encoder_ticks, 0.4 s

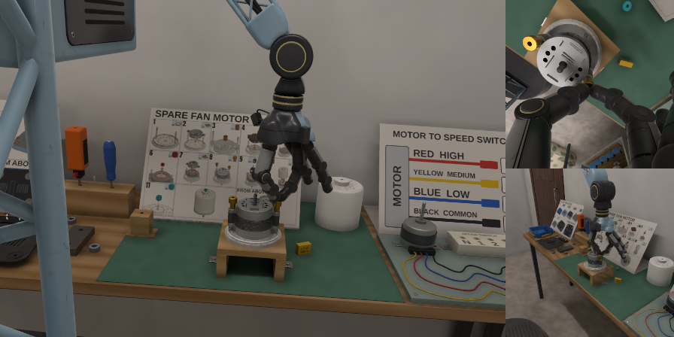R joints -7 71 -45 111 -97 -42 137, 567 -282 954, -1 0 -100, 66 -75 -1, 0, tips 0 -13 174, 30 110 168, 0 10 176, -30 111 167. Torso joints 794. Base. Camera -286 -278 1285, 95 6 -32, 9 -99 6
1967,2851,1541,3308,945,1572,3605,0,0,-13,174,30,110,168,0,10,176,-30,111,167,794,0,0,2048

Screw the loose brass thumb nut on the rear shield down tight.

1997,2819,1583,3311,904,1618,3440,9,0,-17,176,30,125,157,0,15,178,-30,124,157,794,0,0,2048
